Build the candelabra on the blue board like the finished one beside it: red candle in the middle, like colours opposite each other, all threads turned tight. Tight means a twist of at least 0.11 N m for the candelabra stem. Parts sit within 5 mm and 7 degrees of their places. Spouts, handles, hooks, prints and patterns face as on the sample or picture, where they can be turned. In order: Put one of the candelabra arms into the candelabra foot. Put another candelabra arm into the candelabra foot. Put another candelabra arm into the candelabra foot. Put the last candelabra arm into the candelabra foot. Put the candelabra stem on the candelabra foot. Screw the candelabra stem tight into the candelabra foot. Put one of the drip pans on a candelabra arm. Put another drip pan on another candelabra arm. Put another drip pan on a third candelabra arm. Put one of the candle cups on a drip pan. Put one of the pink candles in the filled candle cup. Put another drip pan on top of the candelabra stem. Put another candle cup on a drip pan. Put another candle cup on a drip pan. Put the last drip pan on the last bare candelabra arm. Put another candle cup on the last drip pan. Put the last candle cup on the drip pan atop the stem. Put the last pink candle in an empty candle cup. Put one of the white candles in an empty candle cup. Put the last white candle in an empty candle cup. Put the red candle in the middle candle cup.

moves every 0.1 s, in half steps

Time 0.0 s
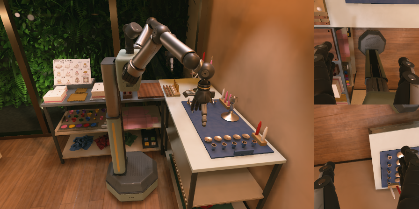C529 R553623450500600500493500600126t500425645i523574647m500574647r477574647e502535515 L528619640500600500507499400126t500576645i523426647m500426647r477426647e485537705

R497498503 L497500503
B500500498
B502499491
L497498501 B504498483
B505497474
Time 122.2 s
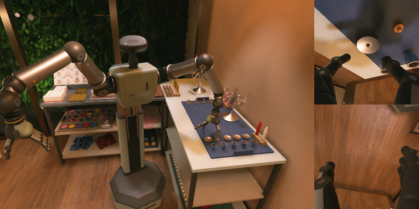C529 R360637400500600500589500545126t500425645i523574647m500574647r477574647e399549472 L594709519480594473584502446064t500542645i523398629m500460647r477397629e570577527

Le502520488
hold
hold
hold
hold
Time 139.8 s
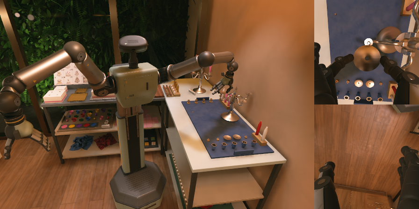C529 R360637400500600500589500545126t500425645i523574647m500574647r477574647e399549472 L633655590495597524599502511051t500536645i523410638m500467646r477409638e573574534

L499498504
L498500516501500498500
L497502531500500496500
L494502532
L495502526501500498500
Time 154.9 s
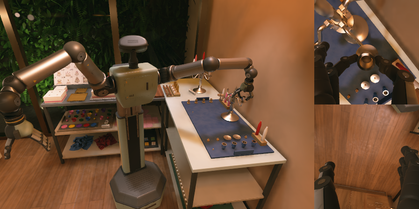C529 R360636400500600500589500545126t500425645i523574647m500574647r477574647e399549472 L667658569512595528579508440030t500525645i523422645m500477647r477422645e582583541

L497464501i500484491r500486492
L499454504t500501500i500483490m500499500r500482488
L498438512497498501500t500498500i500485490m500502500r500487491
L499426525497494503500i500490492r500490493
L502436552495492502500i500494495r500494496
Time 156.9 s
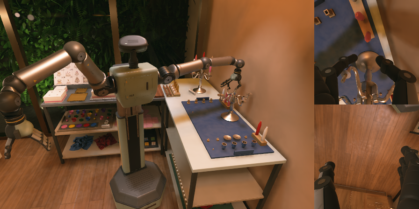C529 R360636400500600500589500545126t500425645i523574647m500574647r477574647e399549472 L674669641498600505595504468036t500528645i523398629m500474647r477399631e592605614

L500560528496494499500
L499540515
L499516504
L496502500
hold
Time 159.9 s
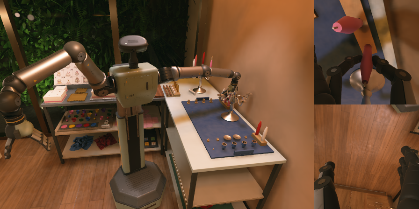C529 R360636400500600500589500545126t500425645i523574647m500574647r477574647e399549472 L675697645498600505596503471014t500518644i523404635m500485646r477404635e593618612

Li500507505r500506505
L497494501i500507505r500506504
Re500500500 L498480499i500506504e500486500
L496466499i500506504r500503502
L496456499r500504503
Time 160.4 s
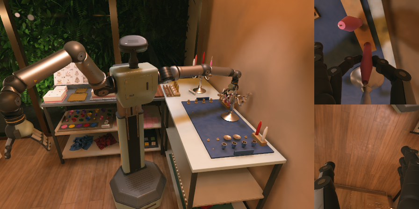C529 R360636400500600500589500545126t500425645i523574647m500574647r477574647e399549472 L675692644498600505596503471014t500517644i523413641m500485646r477411640e593616612

L496452500
L496440500r500502501e497468503
L496428499500498500500r500498499e493460502
L496412494500494500500
L494400487500490500500
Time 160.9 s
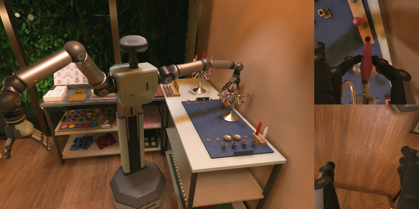C529 R360636400500600500589500545126t500425645i523574647m500574647r477574647e399549472 L675673643498600504596503474014t500517644i523415643m500485646r477413642e592605612

L492398480500490500500
L493398474500490500500
L493402467500488500500
L494404459499488502500
L493408450499490502500
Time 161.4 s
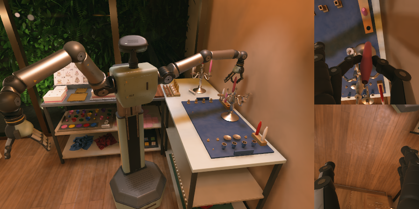C529 R360636400500600500589500545126t500425645i523574647m500574647r477574647e399549472 L674647634497600504599503484014t500517644i523415643m500485646r477412641e590587608

L491414443500490500500
L490418436500490500500
L490424430500490500500
L490432424500488500500
L490440419500488500500
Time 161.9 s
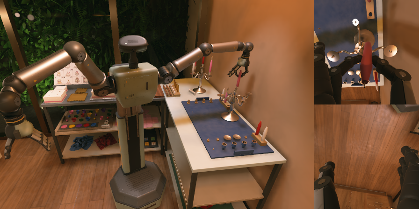C529 R360636400500600500589500545126t500425645i523574647m500574647r477574647e399549472 L672627614497600504600503494014t500517644i523415643m500485646r477412641e585572597

L490448413500490500500
L489456410498490499500
L489464408498490499500
L488472406500490500500
L488486401500488500500
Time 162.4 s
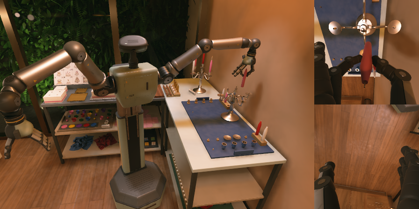C529 R360636400500600500589500545126t500425645i523574647m500574647r477574647e399549472 L669618588497600504600503504014t500517644i523415643m500485646r477412641e581563585

L489498404498490499500
L491514409498492499500
L491528422499492502500
L493532450
L495530479
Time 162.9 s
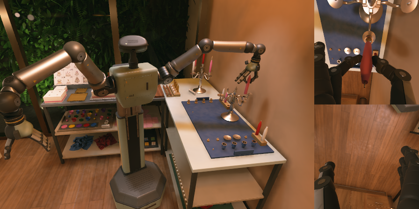C529 R360637400500600500589500545126t500425645i523574647m500574647r477574647e399549472 L668624568496600504599504511014t500517644i523415643m500485646r477412641e580561575

L497518497
hold
hold
hold
L497498507498500499500
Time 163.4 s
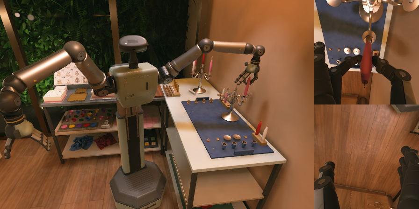C529 R360636400500600500589500545126t500425645i523574647m500574647r477574647e399549472 L668626568496600503599504511014t500517644i523415643m500485646r477412641e580561574

L498500516496500499500
L497504518494500498500
L497506514496500500500
L497508507
L497510501
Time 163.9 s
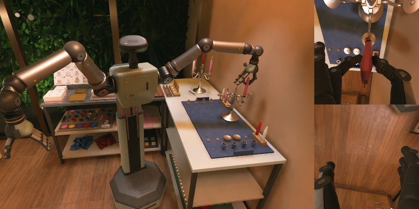C529 R360636400500600500589500545126t500425645i523574647m500574647r477574647e399549472 L668628571496600500599504510014t500517644i523415643m500485646r477412641e580561577

L498512499
L497512501
L497516503
L497518503
L497520501
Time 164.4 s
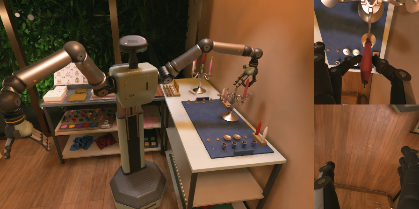C529 R360636400500600500589500545126t500425645i523574647m500574647r477574647e399549472 L668632570496600500599504510014t500517644i523415643m500485646r477412641e580562577

L497526501
L497530501
L499530502
L501522503
L499514504
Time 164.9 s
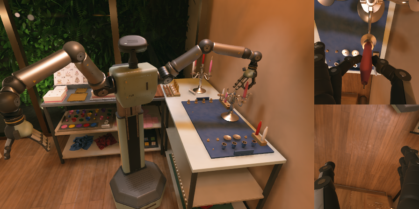C529 R360637400500600500589500545126t500425645i523574647m500574647r477574647e399549472 L668636570496600500599504510014t500517644i523415643m500485646r477412641e581563577

hold
hold
L499504504t500484494m500525489r500499499
L499502502t500494498m500509497r500499500
Lt500501500m500500501
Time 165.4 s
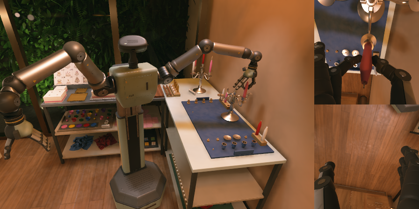C529 R360637400500600500589500545126t500425645i523574647m500574647r477574647e399549472 L668636570496600500599504510016t500518644i523415643m500484646r477413641e581563577

Lm500499500r500499499
Lt500501500
L497496503t500501500m500500499
L497480503t500503500m500498499
L497460501t500508500i500494496m500493499r500496498
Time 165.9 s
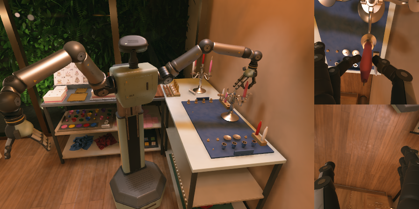C529 R360636400500600500589500545126t500425645i523574647m500574647r477574647e399549472 L668634570496600500599504510021t500521644i523415642m500482646r477412641e581562577

L497444501t500508500i500490494m500492500r500490493
L497434501t500505501i500487491m500494501r500489492
L497434501i500489491
L497438501t500503501i500493494m500497501r500494494
L493454491t500506500i500494494m500494500r500496496
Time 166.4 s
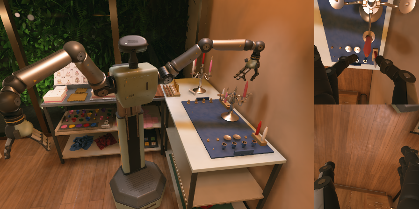C529 R360636400500600500589500545126t500425645i523574647m500574647r477574647e399549472 L668618570496600500599504511036t500528645i523403634m500474647r477401633e580561578

L488474476500502500500t500509500m500491500r500496496
L479502458500510500500t500511500m500489500r500496496
L473530445498516499500t500511500m500490500r500496496
L468552437498522499500m500493500
L469564435501526498500
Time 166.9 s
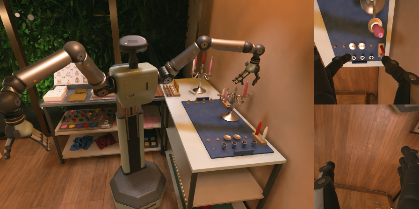C529 R360636400500600500589500545126t500425645i523574647m500574647r477574647e399549472 L661625556496600500600504497062t500540645i523402633m500461647r477402633e575557572

L471570436501528498500
L471574440498528499500r500496496
L472576443497528501500
L475576448498528499500
L476580450498528499500
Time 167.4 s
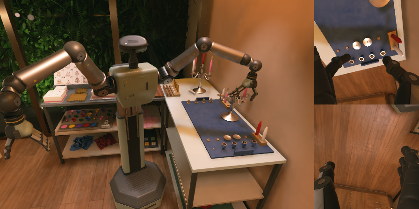C529 R360636400500600500589500545126t500425645i523574647m500574647r477574647e399549472 L654646539497600501595503470064t500542645i523402633m500460647r477402634e574557562

L478582451500528500500r500496496
L479584454500528500500
L481584459498526499500
L480588461498528499500e511544442
L483590466499528497500r500496496e510554433
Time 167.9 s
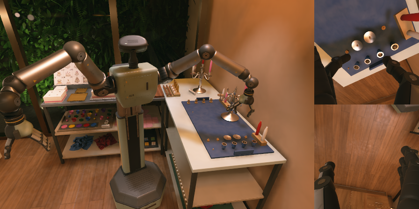C529 R360636400500600500589500545126t500425645i523574647m500574647r477574647e399549472 L649671527497600502584503446064t500542645i523402633m500460647r477403634e576566549

L487592472498526499500e511564436
L489594477498528499500e515572444
L492598486500528500500e514578450
L497594497500526500500r500496497e515582459
L503592510498524499500e519582473
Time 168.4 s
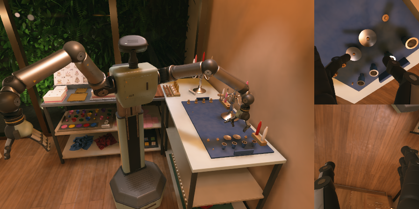C529 R360636400500600500589500545126t500425645i523574647m500574647r477574647e399549472 L647698522498600503567504426064t500542645i523402633m500460647r477402633e579585534

L506580517498518499500e519580484
L508560520498510499500r500496496
L506536517498504499500
L502516511r500496497
Lr500498498
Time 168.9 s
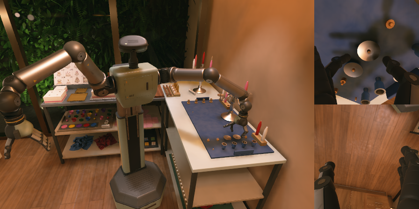C529 R360636400500600500589500545126t500425645i523574647m500574647r477574647e399549472 L649711526498600502562503421064t500542645i523402633m500460647r477399631e583598532

L497496501501500498500r500496497
Lr500498498
Lr500499499
hold
Lr500498498
L501500503
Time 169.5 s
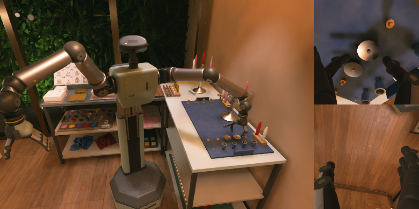C529 R360636400500600500589500545126t500425645i523574647m500574647r477574647e399549472 L648710526498600502562503421064t500542645i523402633m500460647r477399631e583598532

hold
hold
hold
L499514502
L502532501t500498500m500502500r500498498e509542499
